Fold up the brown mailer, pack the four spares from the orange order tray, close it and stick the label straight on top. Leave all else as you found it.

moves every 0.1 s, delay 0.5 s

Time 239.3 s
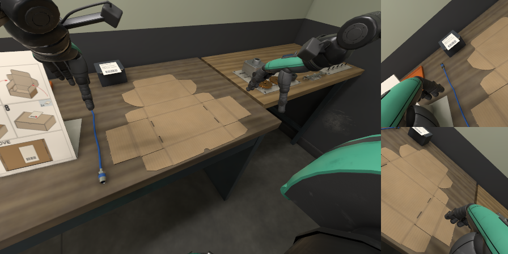C544 R557560350499600499449500586096t515488623i521606624m504606625r487607622l472604602e614496259 L441553336500600501551500414096t515512623i521394624m504394625r487393622l472396602e401532251 E470538

hold
B500498500
B499492500
B497484499
R503501501 B496477499
B495470498
B494463498
B493458498
B492455498
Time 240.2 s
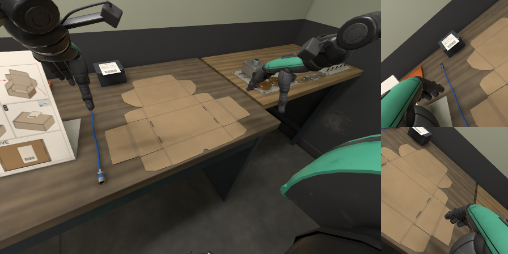C543 R557560350500600500449500586096t515488623i521606624m504606625r487607622l472604602e614496259 L441553336501600501551500414096t515512623i521394624m504394625r487393622l472396602e401532251 E470538

L501499500 B492452497
B492449497
B492449497
B491450498
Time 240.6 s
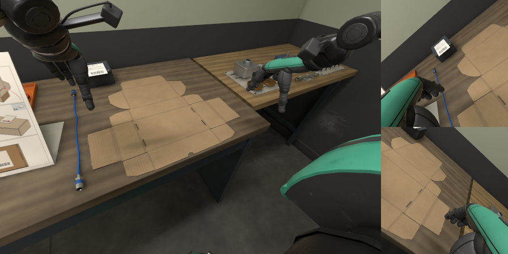C544 R557560350500600499449500586096t515488623i521606624m504606625r487607622l472604602e612496259 L441553336500600501550500414096t515512623i521394624m504394625r487393622l472396602e399532250 E470538

B492452498
B493456498
B494461498
B494467498
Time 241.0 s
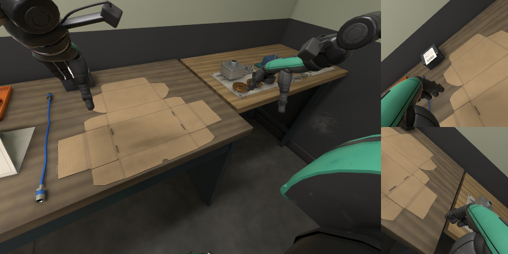C544 R557560350499600499449500586096t515488623i521606624m504606625r487607622l472604602e611496259 L441553336500600501551500414096t515512623i521394624m504394625r487393622l472396602e399532250 E470538

B495473498
B497481499
B498489500
hold
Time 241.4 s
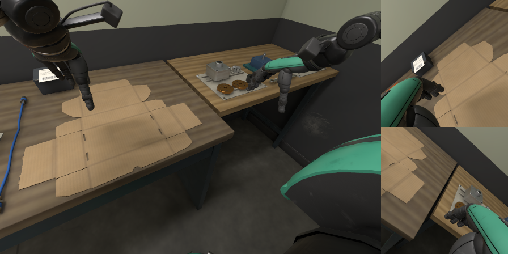C544 R557560350499600499449500586096t515488623i521606624m504606625r487607622l472604602e611496259 L440553336500600501550501414096t515512623i521394624m504394625r487393622l472396602e399532250 E470538

hold
hold
hold
hold
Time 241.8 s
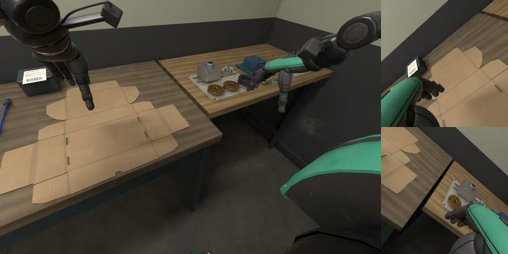C544 R557560350499600499449500586096t515488623i521606624m504606625r487607622l472604602e612496259 L440553336500600501550501414096t515512623i521394624m504394625r487393622l472396602e400532251 E470538

hold
hold
hold
E506501
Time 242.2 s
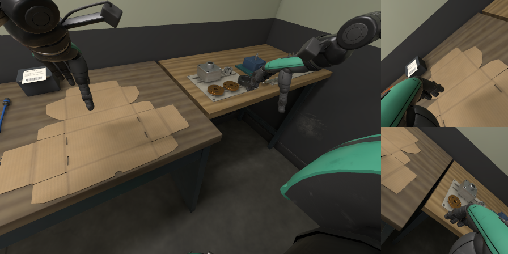C544 R557560350500600499449500586096t515488623i521606624m504606625r487607622l472604602e614496260 L441553336500600501551500414096t515512623i521394624m504394625r487393622l472396602e401532251 E470538

E527507
E558515
E587522
E601525
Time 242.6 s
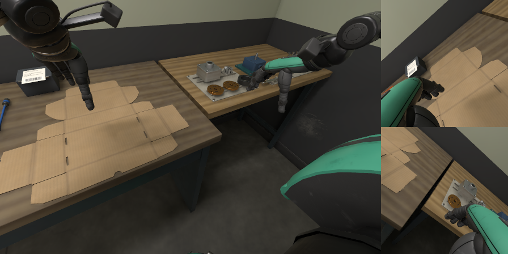C544 R557560350499600499449500586096t515488623i521606624m504606625r487607622l472604602e614496259 L441553336500600501551500414096t515512623i521394624m504394625r487393622l472396602e401532251 E470538

E593523
E564516
hold
hold
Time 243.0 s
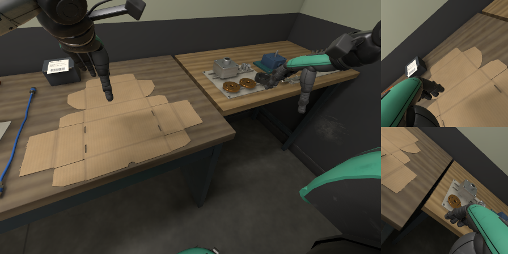C546 R572559342499600499461500592096t515488623i521606624m504606625r487607622l472604602e616495245 L455552343500600501539500408096t515512623i521394624m504394625r487393622l472396602e405531265 E478540

hold
hold
hold
hold
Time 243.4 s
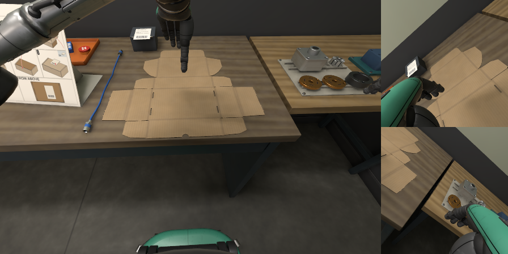C552 R607558311499600500495500600096t515488623i521606624m504606625r487607622l472604602e614493205 L498551354500600500504500400096t515512623i521394624m504394625r487393622l472396602e423529298 E498545

hold
Re503505499
Re506512498
Re507516497
R496501505e510518503 L497502502
R489504514e513513514 L492504506
R480506524e515507527 L486508511
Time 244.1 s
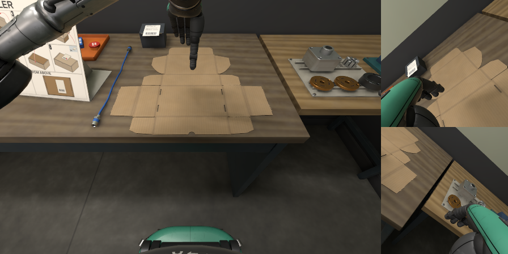C552 R609557308499600500498500600096t515488623i521606624m504606625r487607622l472604602e614493202 L501551354500600500501500400096t515512623i521394624m504394625r487393622l472396602e425529300 E500546

R473509533500500499500 L482512514499500501500
R469510538 L478515517
R468511539500500499500 L476516518
R468512539 L475517519500500501500
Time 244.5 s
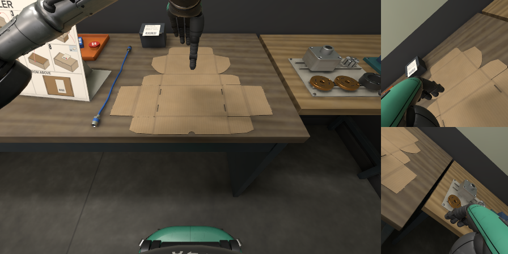C552 R608557309499600500498500600096t515488623i521606624m504606625r487607622l472604602e617499202 L501551354500600500501500400096t515512623i521394624m504394625r487393622l472396602e424529300 E500546

R470512538500501499500 L476517518
R472513537e503584560 L477517518499500501500
R471514537e488583561 L476519519
R467514539500500499500e477566559 L476519519
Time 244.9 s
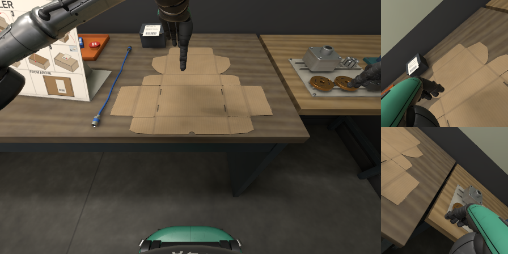C552 R598561321500600499498501600096t515488623i521606624m504606625r487607622l472604602e624503217 L494555359499600500501500400096t515512623i521394624m504394625r487393622l472396602e420532298 E500546

R466515540e471546555 L476520519500500501500
R466514540500499498500 L476520519
R467515539500499498500 L477521519500500501500
R468516539 L477522519
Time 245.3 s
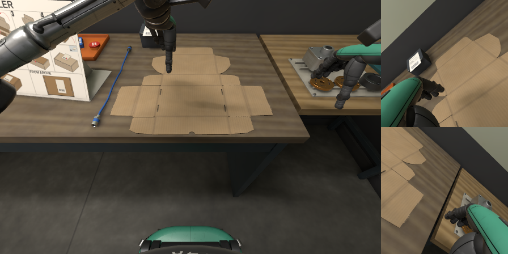C552 R586566337501600498498502600096t515488623i521606624m504606625r487607622l472604602e629530241 L483563367498600499501499400096t515512623i521394624m504394625r487393622l472396602e416535296 E500546

R469518539500500498500 L478523518500499501500
R469519538 L479525518
R470520538 L481526517499500501500e503505500
R471522538500499499500 L482527516e503505500
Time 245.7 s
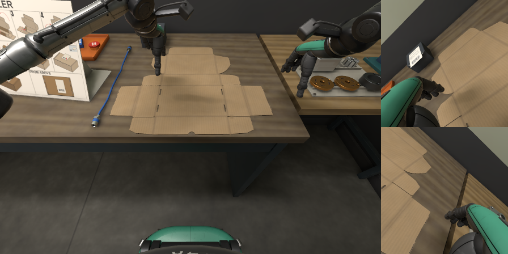C552 R572572354502600498499502600096t515488623i521606624m504606625r487607622l472604602e617552264 L473571375497600498501498400096t515512623i521394624m504394625r487393622l472396602e413538294 E500546

R472524537 L485526514e504507500
R475527534501499498500 L488527511e505509500
R479528530 L491524509
R485527523 L494521505
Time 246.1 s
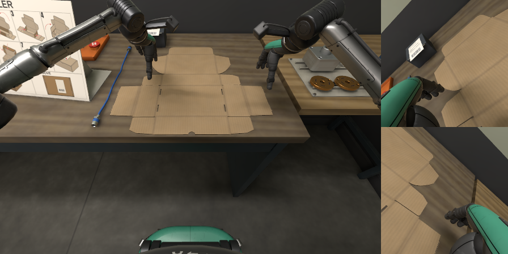C552 R558579370503600496499504600096t515488623i521606624m504606625r487607622l472604602e602557280 L464581383496600497502497400096t515512623i521394624m504394625r487393622l472396602e413541294 E500546

R492524514 L497516502
R497517506 L499510501
R500509502
hold
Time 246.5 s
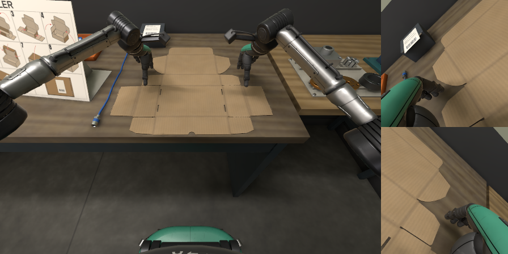C552 R546590385504600495498505600096t515488623i521606624m504606625r487607622l472604602e586558291 L457593390495600496501496400096t515512623i521394624m504394625r487393622l472396602e415544294 E500546

Lm500499501
Rm502501501
hold
R501506502 L499506501
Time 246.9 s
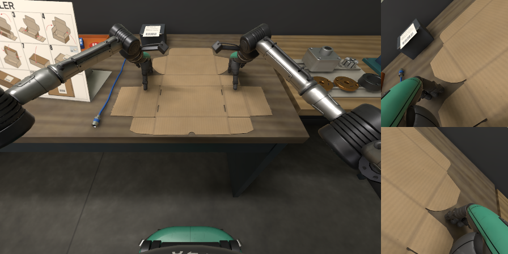C552 R541599393505600497498503600096t515488623i521606624m503606625r487607622l472604602e578559294 L455598392495600498501498400096t515512623i521394624m504395625r487393622l472396602e416547295 E500546

R501505501m502502501 L499505500
R501504499 L500504499m500498501
R501504497 L500504497
R501503494m503502501 L499504493
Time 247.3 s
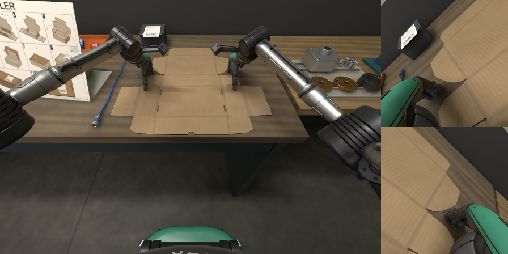C552 R541599393505600499499501600096t515488623i521606624m503605625r487607622l472604602e578560294 L455599392495600499501499400096t515512623i521394624m504394625r487393622l472396602e416547295 E500546

R501503490 L499503489
R501502486 L499503485
R502502480m502495501 L500502479m500506502
R502502472498500500500m500493501 L500502472m501508502
R502502466m499492501 L500502466m501509502
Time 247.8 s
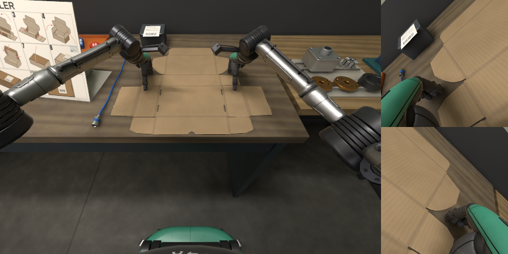C552 R541599392505600499499501600096t515488623i521606624m503607625r487607622l472604602e579560294 L455598391495600499501499400096t515512623i521394624m504393625r487393622l472396602e415547294 E500546

R502502463m499492501 L499502462m501509502
R502502462m499493501 L499502460m500509501
R502502462m499494501 L500502461
R502502465 L500502465m500506501
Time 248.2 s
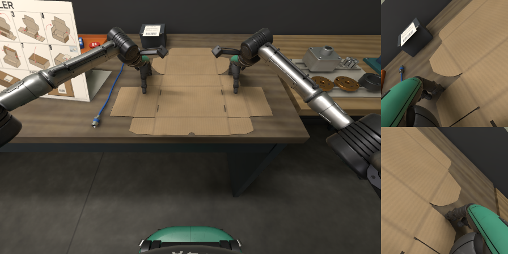C552 R541599386505600498498502600096t515488623i521606624m506612625r487607622l472604602e584562290 L455598385495600498501499400096t515512623i521394624m504387625r487393622l472396602e410548290 E500546

R502502472i500498501 L500502471
R501503479 L500502478i500502501
R501503485m500498500 L500503485m500503500
R501503490 L500503490
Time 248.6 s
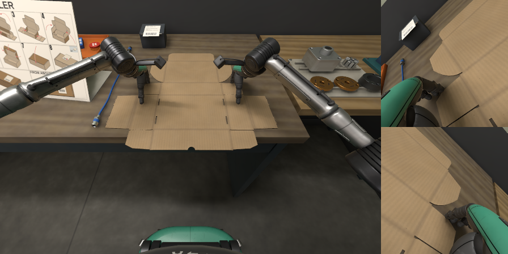C552 R542599371505600499499502600096t515488623i521607624m505606625r487607622l472604602e592566282 L456598371495600499501499400096t515512623i521393624m505393626r487393622l472396602e400549283 E500546

Lm500503500
R501502497m500498501 L499502497m500502501
hold
Li500503501m499502501
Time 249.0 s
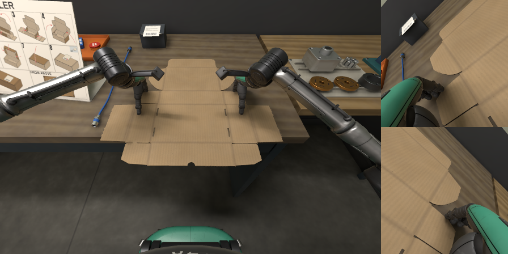C552 R542599360505600498499502600096t515488623i521606624m504605626r487607622l472604602e599568276 L456598359495600498501498400096t515512623i521393624m504395626r487393622l472396602e394549278 E500546

Lm499502500
Ri500498501m499498500 Lm499502500
Lm499501500
R501502499 L500501499
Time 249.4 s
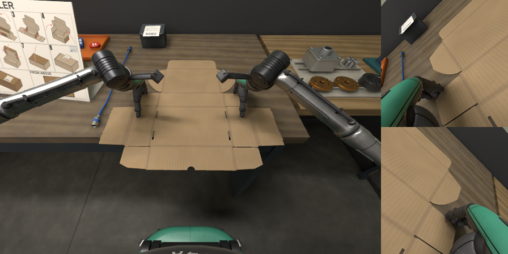C552 R542599357505600498499502600096t515488623i521606624m504606625r487607622l472604602e600568275 L456598356495600498501498400096t515512623i521393624m504395625r487393622l472396602e393549276 E500546

R501496499499500499500e497499499 L500496499499500501500e503503498
R501488499e493495496 L500488499e506502495
R501479499m500501500e491488494 L500478499m500499500e507496493
R501473499i500502499m501502500e491483495 L500472499i500499500m501498500e508491493
R500472499e491482496 L500472499e508490494
R500476499e492482496 L500476499i500498500e507488494
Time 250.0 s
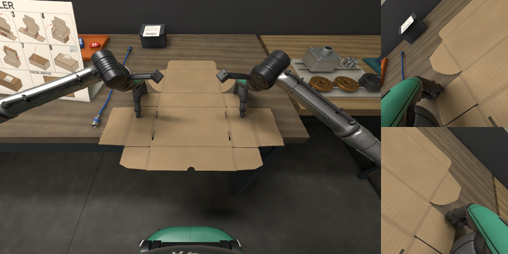C552 R542599357505600498499503600096t515488623i521606624m504605625r487607622l472604602e600568275 L456598356495600498501498400096t515512623i521394624m504395625r487393622l472396602e393549276 E500546

R500479500e494482495 L500479500e506487494
R500481500e494482495 L500481500e506487495
R500480500e494483495 L500480500e506487495
R500481499e494483495 L500480500e506487495
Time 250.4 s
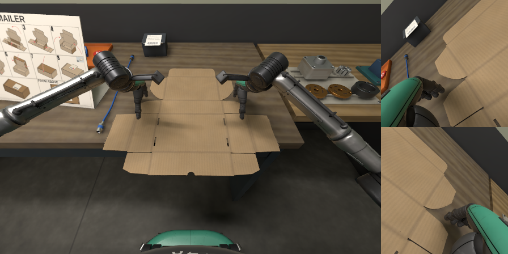C550 R542598359505600497499503600096t515488623i521603625m503605625r487607622l472604602e596572276 L456598359495600497501497400096t515512623i521396625m504395626r487393622l472396602e396556277 E500546

R500480500e493483496 L500481500e507489495
R500482500e492484495 L500483499e508491494
R500487500e492486494 L500487499e509492494
Re492493495 L500494500499500500500e509498495
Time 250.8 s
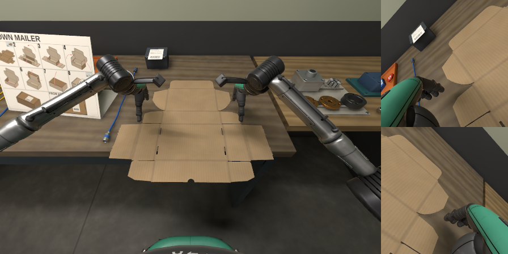C549 R542599363506600497499503600096t515488623i521602626m504606625r487607622l472604602e593574277 L456598362495600497501497400096t515512623i521394624m504394626r487393622l472396602e399561278 E500546

R500500499499500500500 Le506504497
hold
hold
hold
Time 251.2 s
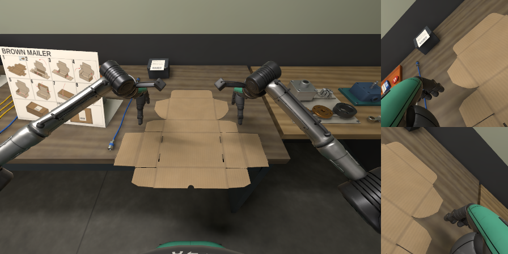C547 R542600365506600497499503600096t515488623i521602626m504606625r487607622l472604602e590577278 L456600365495600497501497400096t515512623i521394624m504394626r487393622l472396602e402566279 E500546

R494500495502499500500 L498499504502499496500
R487503490504498501500 L496500509503498492500
R481506485506497501500 L494502514504496488500
R476508482507496501500 L492503518505496485500
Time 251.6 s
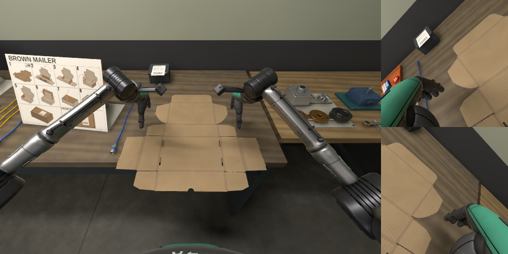C547 R542603366505600496499504600096t515488623i521602626m504606625r487607622l472604602e588579278 L456603366495600496501496400096t515512623i521394624m504394626r487393622l472396602e404570278 E500546

R471510478508495502500 L491505520506496483500
R468512475508494502500 L491505521506495483500
R466513473509494502500 L491506521506495483500
R466513473509494502500 L492506521507495482500
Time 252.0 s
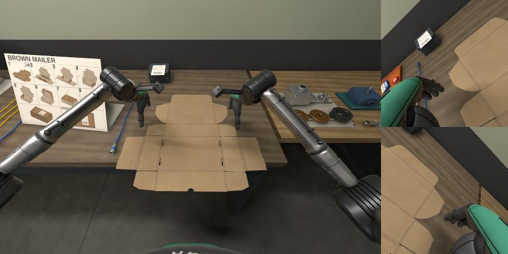C547 R540603364505600499498501600096t515488623i521602626m504606625r487607622l472604602e588580276 L455602368500600498502498400096t515512623i521394624m504394626r487393622l472396602e404570277 E500546

R466513474509494502500 L492506521507495482500
R466514474509494502500 L492507521506495483500
R466515474510494502500 L492508521506495483500
R466516474510494502500 L493510520507495483500
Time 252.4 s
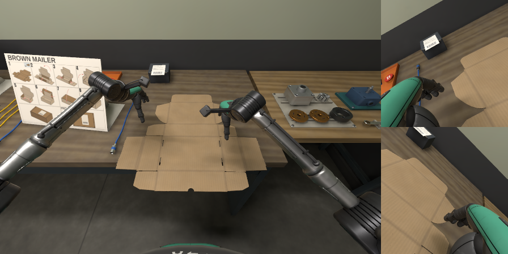C547 R528608356502599510491490599096t515488623i521602626m504606625r487607622l472604602e589586269 L453604376523597506509504400096t515512623i521394624m504394626r487393622l472396602e403572274 E500546

R468518475509494502500 L493511520507495482500
R471519477507494501500 L493512521506495482500
R478521482506496501500 L493514520506495484500
R486523489504497501500 L494515518506496486500
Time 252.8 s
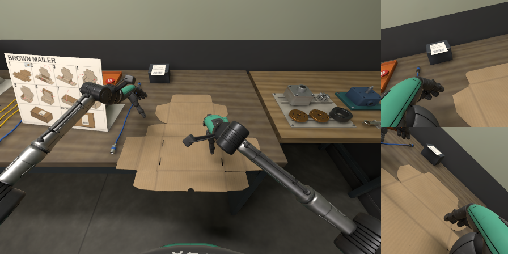C547 R514613345498597524483476596096t515488623i521602626m504606625r487607622l472604602e587591260 L450606386546587517517510402096t515512623i521394624m504394626r487393622l472396602e405575273 E500546

R493522494e499502494 L496516513504497489500
R498518498e500500498 L500517509502497492500
R500511500 L510516504500499495500
Rt502499500 L522513500498501497500
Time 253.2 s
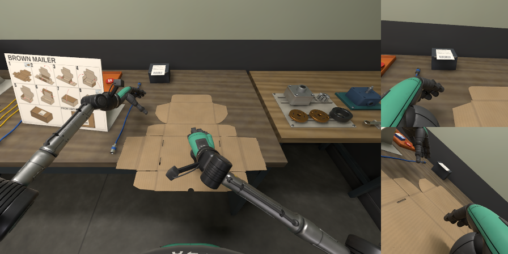C547 R500620335493593536476464590096t515488623i521602626m504606625r487607622l472604602e583596252 L447610395565571528527513405096t515512623i521394624m504394626r487393622l472396602e410578274 E500546

L529512499496502498500
L532511499494502498500
L529509499494501498500
Rt503499500 L523506499495501498500
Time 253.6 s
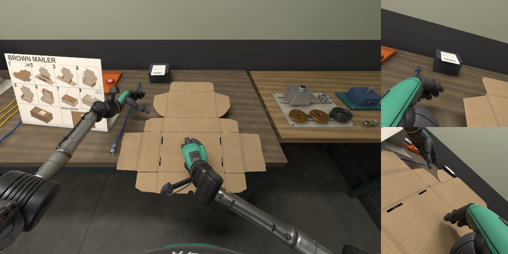C547 R496629332491592539474460588096t514488623i521602626m504606625r487607622l472604602e582597249 L445616401574557535534514407096t515512623i521394624m504394626r487393622l472396602e418580278 E500546

R501502502494501500500 L514503500497501499500
R501502504487501500500 L505500500
R500502506482500500500 L500498500499501499500
R500503506481500500500 L500496500499502496500
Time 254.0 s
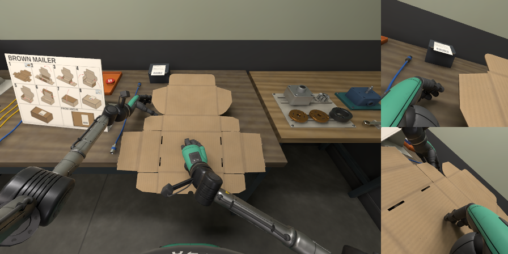C547 R496630332491592539474460588096t514488623i521602626m504607625r487607622l472604602e582597249 L456622401577556530532507405096t515512623i521394624m504394626r487393622l472396602e424581281 E500546

R500503505480501500500 L501494500499502495500
R500503505480501499500m500499501 L501494500499502495500
R500504504480500498500m500498501e489494524 L501494500498502495500t504501500
R500504503481500498500t499500500m501497502 L501493500498502495500
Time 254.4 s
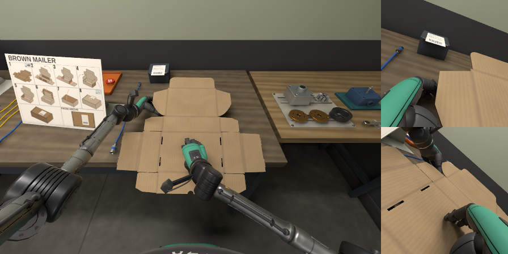C547 R496630332491595531474468591096t515488623i521602626m504607625r487607622l472604602e581597251 L463623401579556527531502405096t515512623i521394624m504394626r487393622l472396602e427580283 E500546

R500504501486499499500t498500500 L502493500498502495500t507502500
Rm502496502 L502493499498503495500
R501507497 L503488494498503495500t510503500
Rm503496502 L504482487499503495500t511503500e483506487
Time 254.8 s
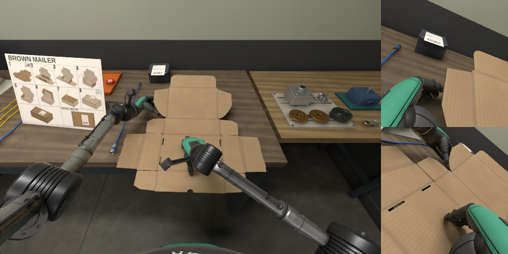C547 R496629334492599506475492596096t517487623i521602626m503608624r487607622l472604602e577596260 L463622400582551524528500404096t511511623i521394624m504394626r487393622l472396602e427580283 E500546

L505480480499503495500t512504500
L506480475500503496500t511505499
Rm503496503 L506482472501503499500t509506499
Rm503495503 L505484469502502501500
